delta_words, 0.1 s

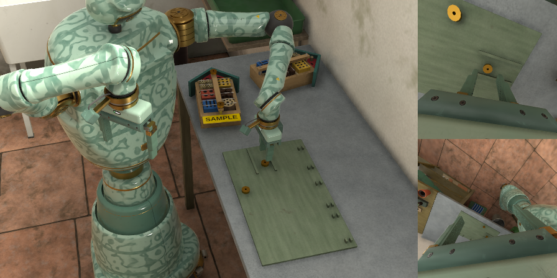R -189 806 885, 0 100 1, -87 -1 49, 110. L 159 1195 1263, 0 100 1, -31 0 95, 41. Base. Camera 1262, -1 67 74, 100 2 0

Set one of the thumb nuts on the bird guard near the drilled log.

R right 0 L right 1 down 15 cw 1 B500500500
